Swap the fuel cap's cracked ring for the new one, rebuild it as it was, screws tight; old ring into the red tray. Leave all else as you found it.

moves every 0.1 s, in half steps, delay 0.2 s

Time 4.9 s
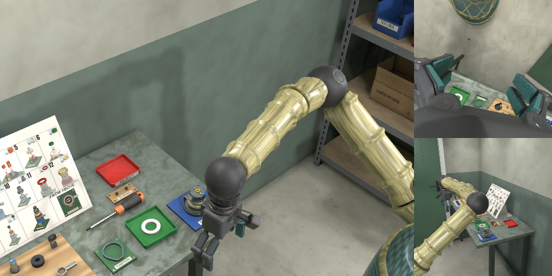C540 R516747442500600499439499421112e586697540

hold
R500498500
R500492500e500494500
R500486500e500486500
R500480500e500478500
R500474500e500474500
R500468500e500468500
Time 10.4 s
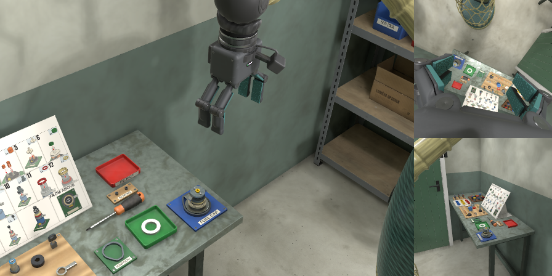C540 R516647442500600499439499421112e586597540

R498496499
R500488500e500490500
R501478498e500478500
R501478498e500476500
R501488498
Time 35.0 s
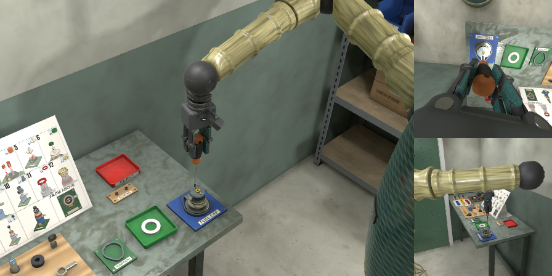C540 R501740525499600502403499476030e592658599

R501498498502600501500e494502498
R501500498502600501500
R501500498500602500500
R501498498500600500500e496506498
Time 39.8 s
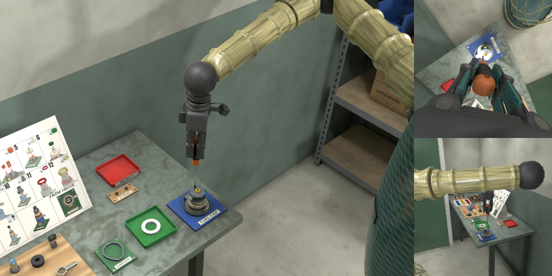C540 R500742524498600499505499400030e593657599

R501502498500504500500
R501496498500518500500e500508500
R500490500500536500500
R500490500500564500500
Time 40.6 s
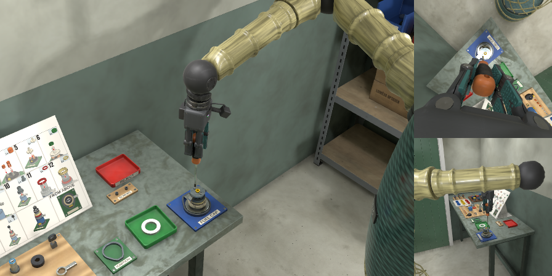C540 R501740525498600500446499416030e593656599

R501500498500600500500
R501498498500600500500e494500498
R501498498500600500500
R501498498502600501500e499504502
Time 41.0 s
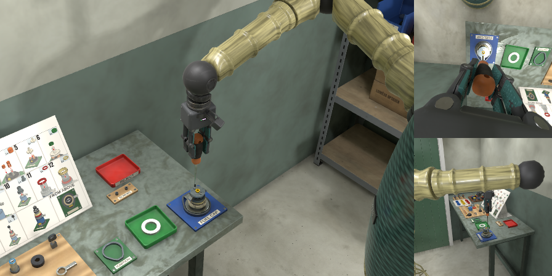C540 R501740525499600502406500466030e592657599

R501500498502600501500
R501500498500600500500
R501498498499600502500
R501498498502600501500e498502499
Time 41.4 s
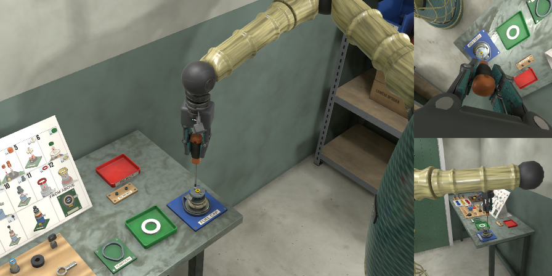C540 R501740524501600503409499541030e591657599

R501500498502600501500
R501500498502602501500
R499498497500602500500e500502500
R499498497500604500500
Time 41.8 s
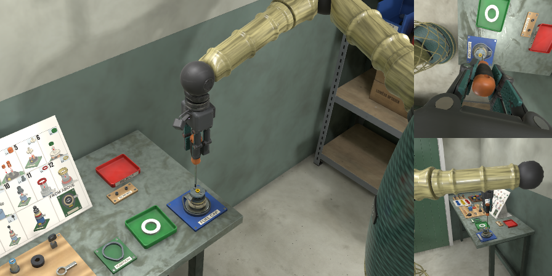C540 R501740524502600502471499596030e590657599

R501498498500604500500
R501498498502602501500e502502501
R499500497502600501500
R499500497502600501500
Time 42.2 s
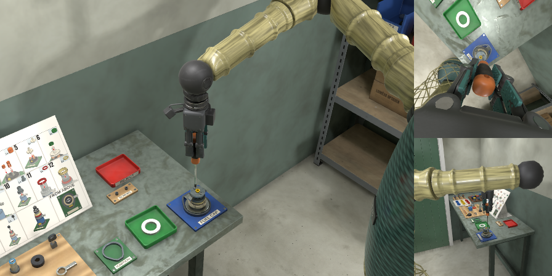C540 R501740524503600500538499592030e591657599

R500500500502602501500e504502502
R500498500500600500500
R501498498499596502500
R499500497502576501500e502502501
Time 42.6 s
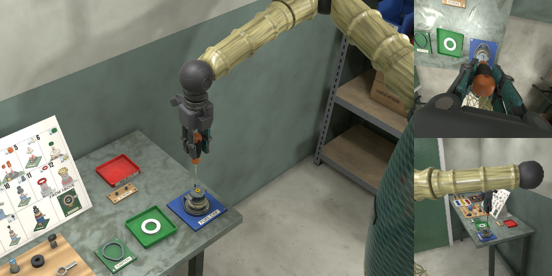C540 R501740524502600498595498532030e592657599

R499502497502552501500
R498506499500526500500
R500508500500504500500
R503508499500472500500
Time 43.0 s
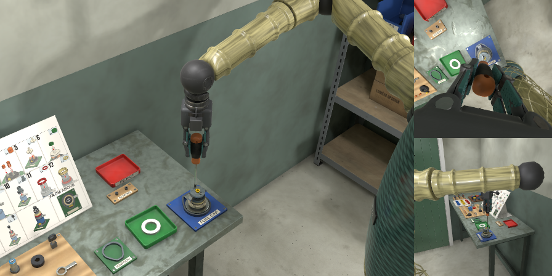C540 R500741524501600498600499491030e592658599

R501502498500438500500
R501502498500416500500e494504498
R501502498499404497500
R501502498498398499500
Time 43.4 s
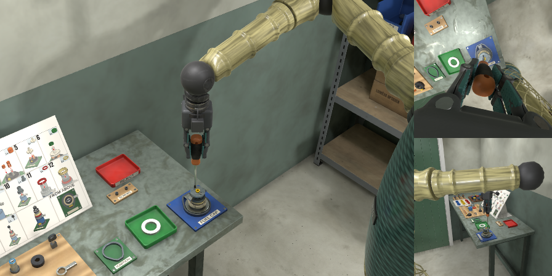C540 R501742524502600499596499529030e591658599

R503502499498398499500e498504499
R503502499498396499500
R503502499498396499500
R501502498499394497500e499502502
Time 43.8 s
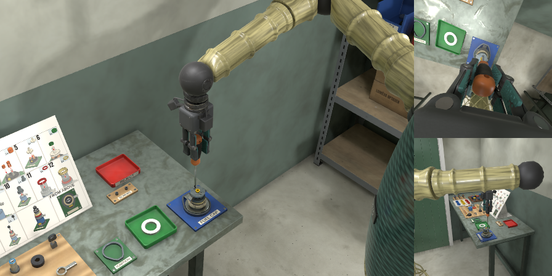C540 R501742524502600500557499582030e591658599

R501502498499394497500
R500502500498394499500
R502502501498394499500
R502502501498394499500e506504502
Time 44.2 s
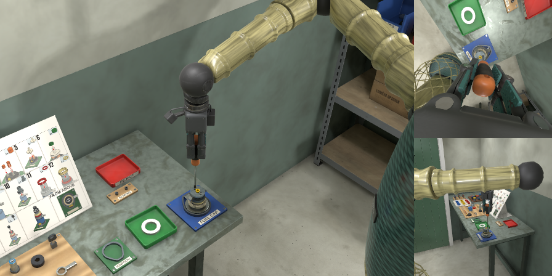C540 R501742524502600502482499598030e590657599

R500502500499396497500
R500502500499398497500
R500502500500400500500
R501502498500400500500e506504502
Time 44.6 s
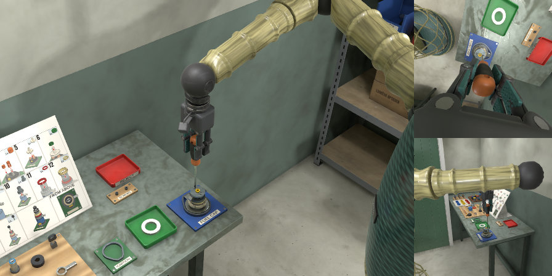C540 R501742524501600502418499557030e591657599

R500502500501398498500
R498502499499400497500
R498502499499398497500e502502501
R501502498500398500500
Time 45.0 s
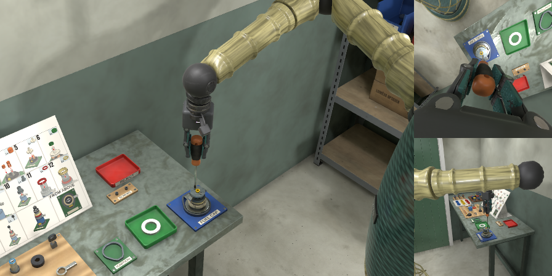C540 R501742525499600502401499485030e592657599

R501504498500400500500
R501504498500400500500
R499504497501398498500e500502500
R499504497499398497500
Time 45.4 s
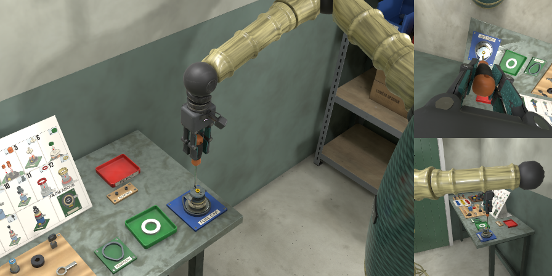C540 R501741524498600501439499421030e592656599

R500504500498406499500
R501504498500440500500
R501504498500478500500
hold
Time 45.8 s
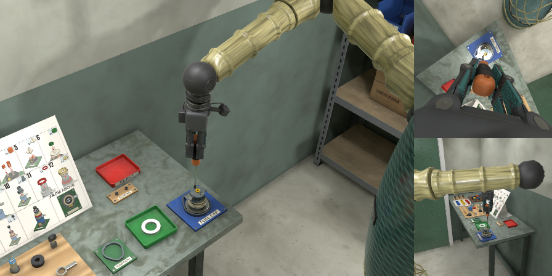C540 R500741524498600499504499400030e592656599

hold
R500496500500516500500
R500490500500536500500e502502501
R501488498500564500500e500502500
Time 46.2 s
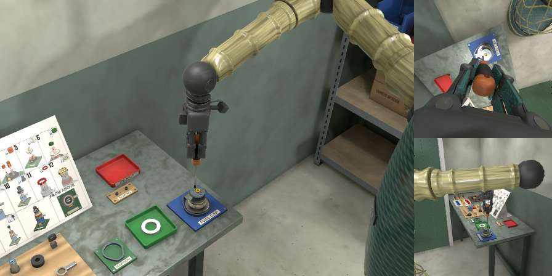C540 R500741524498600499503499400030e593656599

R501494498502588501500e501502503
R501498498502598501500
R503500499500600500500
R503500499500602500500
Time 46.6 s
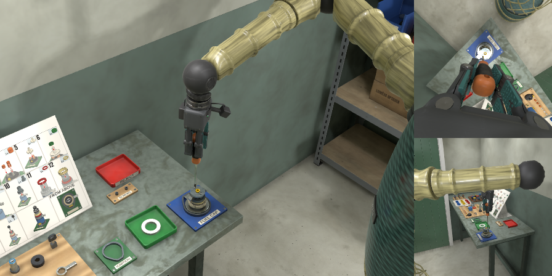C540 R500740525498600501455500411030e592657599

R501498498500600500500e496502498
R501498498502600501500
R501498498502600501500
R501498498502600501500e494502498
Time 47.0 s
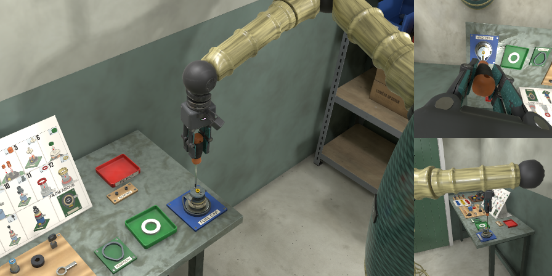C540 R501740525499600502406500466030e592656599

R501498498500600500500
R501500498499600502500
R501500498501600503500
R501498498502600501500e496502498
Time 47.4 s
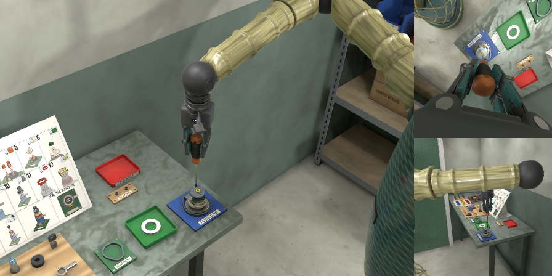C540 R501740524501600502409500541030e591656599

R499498497500600500500
R499498497500600500500
R501498498500602500500e500504500
R501498498502602501500
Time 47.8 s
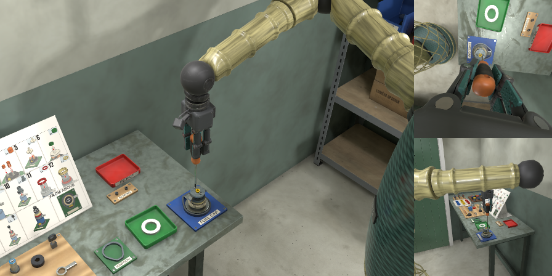C540 R501740524502600502462499593030e590656598

R501500498502602501500
R499500497502604501500e500504500
R498500499500602500500
R500500500500600500500
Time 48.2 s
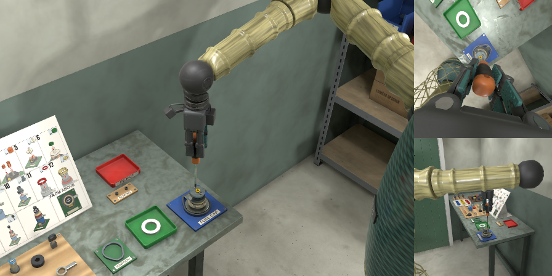C540 R501740524503600500547499588030e591657599

R501498498502600501500
R501498498502600501500e504504502
R499498497502598501500
R499500497500576500500
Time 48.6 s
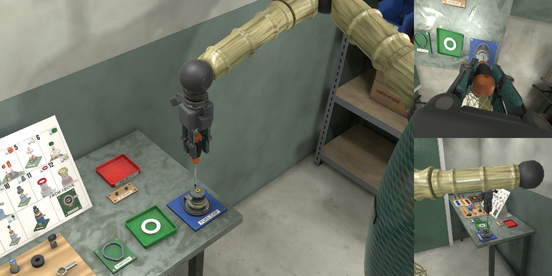C540 R501740524502600499591499541030e591657599

R498502499500550500500
R500506500500526500500
R501510498500506500500
R501506498500472500500
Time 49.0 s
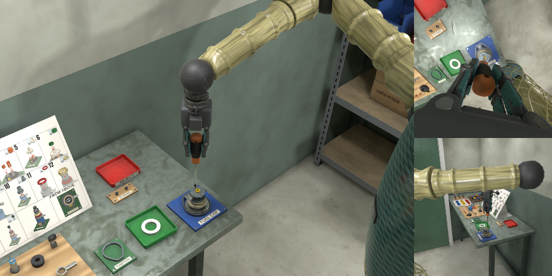C540 R501741524501600498600498491030e592657599

R501502498500438500500e496508498
R501502498500416500500
R501502498498404499500
R501502498498398499500
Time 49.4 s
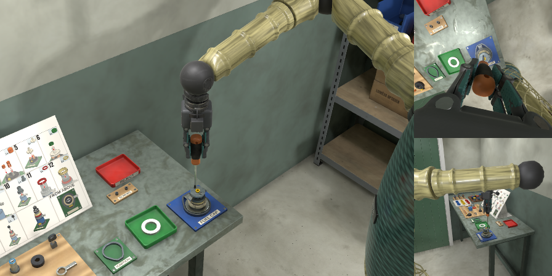C540 R501741524502600499596499529030e591658599

R501502498500398500500e496502498
R501502498498398499500
R502502501498396499500
R502502501498394499500e500502500
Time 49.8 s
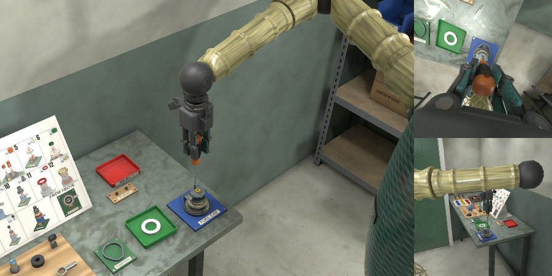C540 R501741524503600500549498587030e590657598

R502502501498394499500
R500502500498394499500
R501502498500394500500e502500501
R501502498500394500500
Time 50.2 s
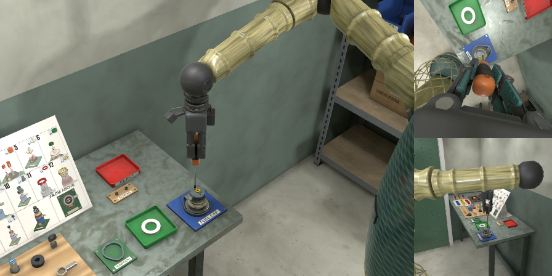C540 R501741524502600501482499598030e590657599

R500502500499396497500
R499502502499400497500e502502501
R500502500498398499500
R500502500498400499500
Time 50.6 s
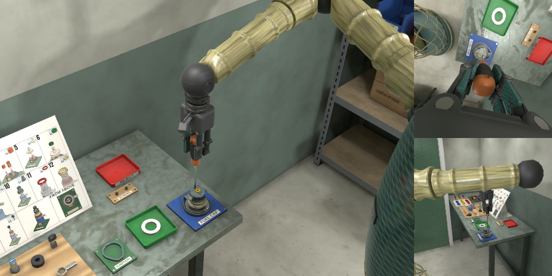C540 R501741524501600503418499557030e590656598

R500502500500400500500e504506502
R501502498500398500500
R500502500499398497500
R498502499499398497500
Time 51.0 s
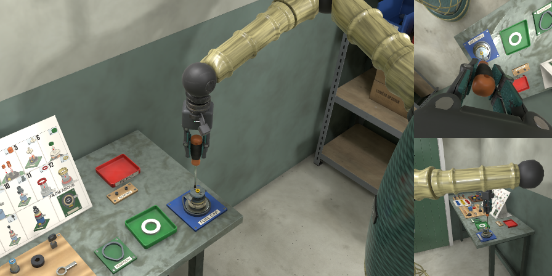C540 R501741524499600502401499485030e592657599

R499504497501400498500e500502500
R501504498500400500500
R501504498500400500500
R501504498498400499500e502504501
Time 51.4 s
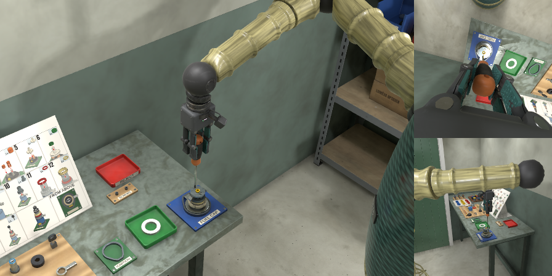C540 R500741524498600501439500420030e592656599

R499504497500406500500
R501504498500440500500
hold
hold
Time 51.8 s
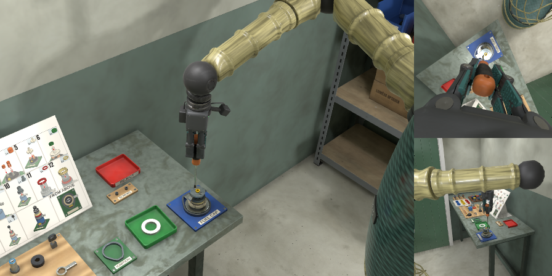C540 R501741524498600499504499400030e593656599

hold
R498496499500516500500
R500490500500536500500
R500490500500564500500
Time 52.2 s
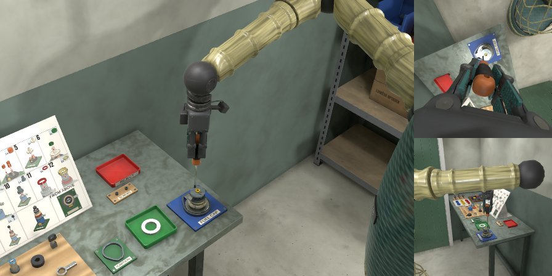C540 R501741524498600499507499400030e593656599

R501494498500588500500e498502499
R501498498500598500500
R501500498500600500500
R501498498502600501500e494500498
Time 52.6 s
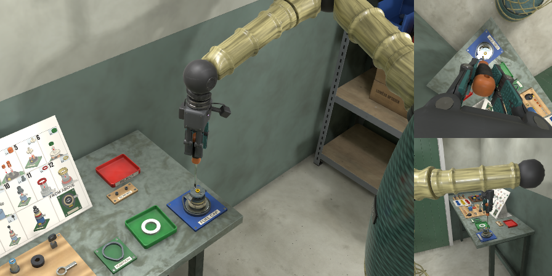C540 R501740524498600500454499411030e593656599

R503498499502600501500
R501498498500600500500
R501498498500600500500e494500498
R501500498500602500500
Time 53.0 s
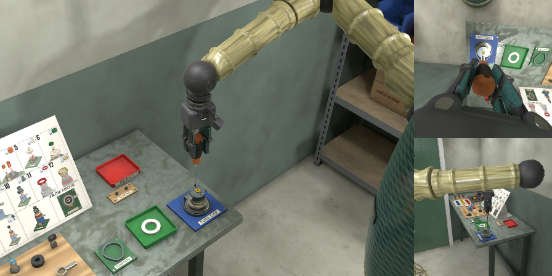C540 R501740525499600502403499475030e592655599

R501500498500600500500e496502498
R501498498502598501500
R501498498502598501500e496502498
R501498498502600501500
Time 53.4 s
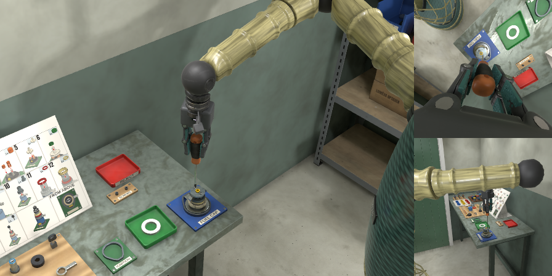C540 R501740524501600502413500549030e591656599

R501500498500604500500
R499498497499604502500e500504500
R501498498502604501500
R501500498502606501500
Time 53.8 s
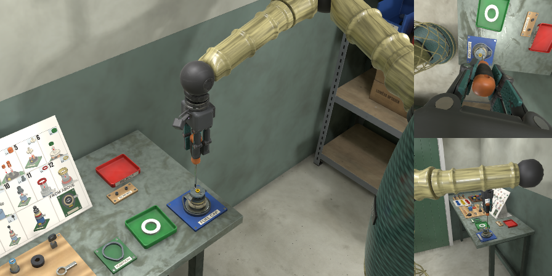C540 R501740524502600501463499593030e590656598

R499498497500604500500e502504501
R499498497500600500500
R500498500502600501500
R500498500502600501500e504502502
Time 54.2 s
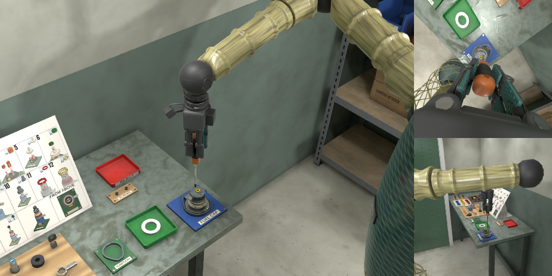C540 R501740524503600500540499592030e591656599

R499498497502600501500
R499500497502600501500
R499500497500596500500
R501500498499574502500e507508503
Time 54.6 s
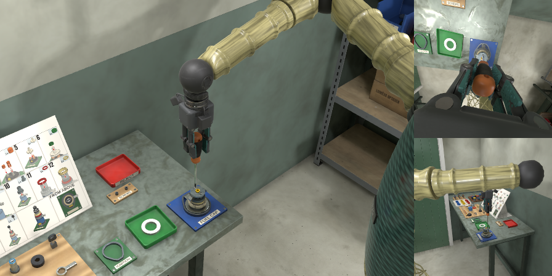C540 R501740524502600499592499539030e591656599

R501502498500550500500
R500506500500524500500
R498510499500502500500
R501506498500468500500
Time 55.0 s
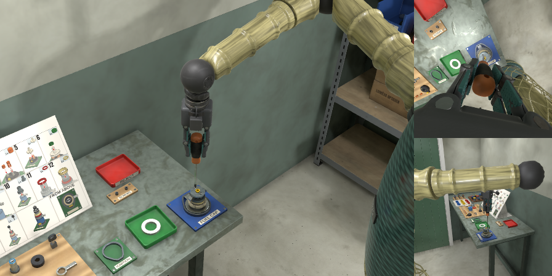C540 R501740524501600498600499491030e592657599

R502502496500434500500
R501502498500412500500
R501502498498404499500e496504498
R500502500498400499500
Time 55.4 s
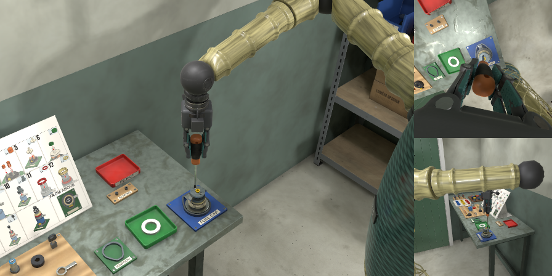C540 R501741524501600499597499523030e591656599

R503502499498400499500
R503502499498398499500
R501502498500396500500e496504498
R501502498499392497500
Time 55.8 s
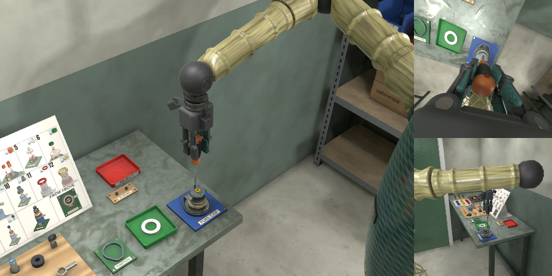C540 R501741524502600500548499588030e590656599

R500502500498394499500
R502502501498396499500e504502502
R502502501498394499500
R500502500498394499500
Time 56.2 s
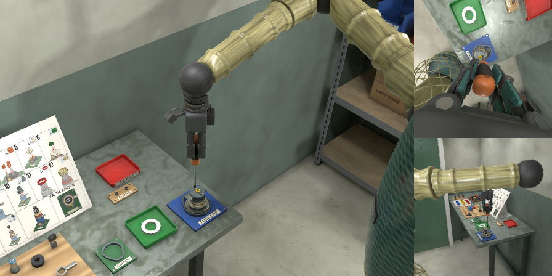C540 R501741524502600502480499598030e590656598

R500502500499396497500e500500500
R500502500498398499500
R500502500498400499500
R500502500498398499500e506502502
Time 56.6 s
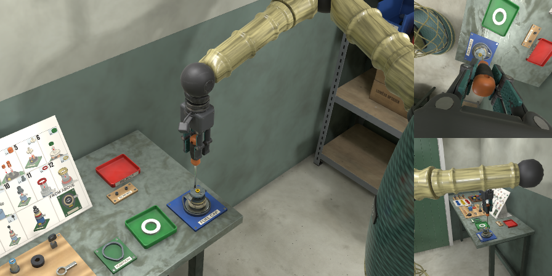C540 R501741524500600503412499547030e590656599

R500502500500398500500
R501502498500398500500e506508502
R499502497501400498500
R498504499499400497500
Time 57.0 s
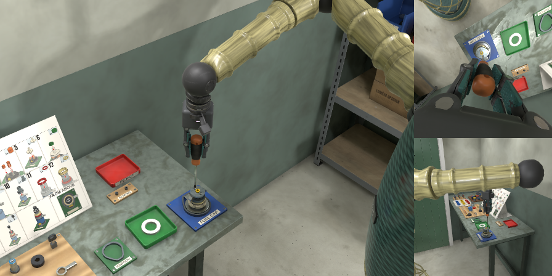C540 R501741525499600502402499482030e592656599

R500504500499400497500
R501504498500398500500e504506502
R501504498500400500500
R501504498498398499500
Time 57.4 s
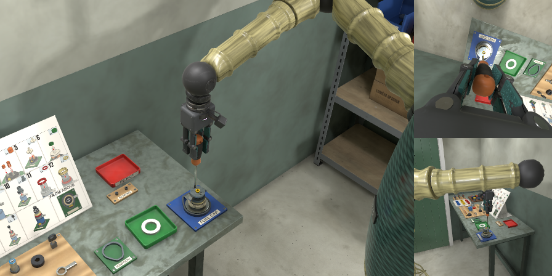C540 R501741524498600501440499420030e592656599

R501504498498408499500
R501504498500446500500
R499504497500482500500
hold
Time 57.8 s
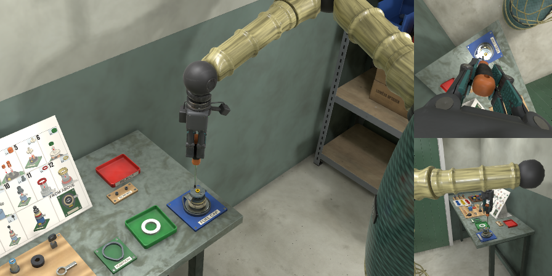C540 R501741524498600499507499400030e593656599

hold
R500496500500516500500
R500490500500538500500
R500490500500566500500e502502501
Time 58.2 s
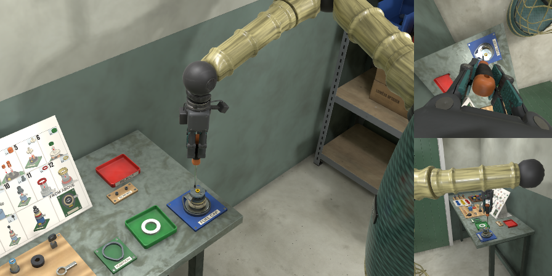C540 R500741524498600499507499400030e592655599

R501494498500588500500e498508499
R501498498500598500500
R501498498502598501500
R503498499502598501500
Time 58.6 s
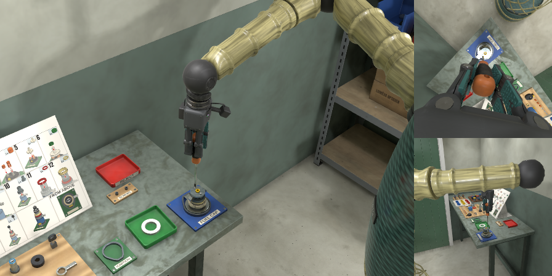C540 R501740524498600500454499411030e592656599

R503498499500600500500e498502499
R501500498500600500500
R501500498500602500500
R501498498502600501500e494500498
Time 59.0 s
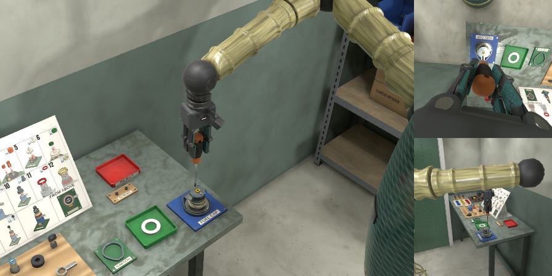C540 R501740525499600502403500476030e592655599

R501498498502600501500
R501500498502600501500
R501498498500602500500e498500499
R501498498500600500500
